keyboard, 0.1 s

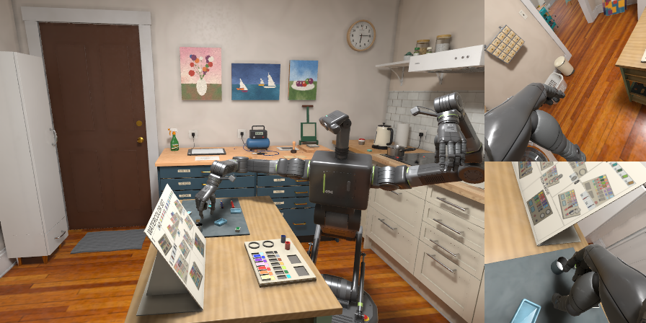R -163 556 1262, 1 100 -1, -65 0 -76, 27, tips 15 18 124, 15 77 125, 6 43 74, -10 41 66, -21 39 60. L 675 235 957, 0 100 0, 39 0 92, 96, tips 15 12 123, 21 -106 124, 4 -106 125, -13 -107 122, -28 -104 102. Base. Camera 632, 0 23 97, 100 0 0

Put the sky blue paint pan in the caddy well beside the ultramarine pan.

R> a15 w18 q3
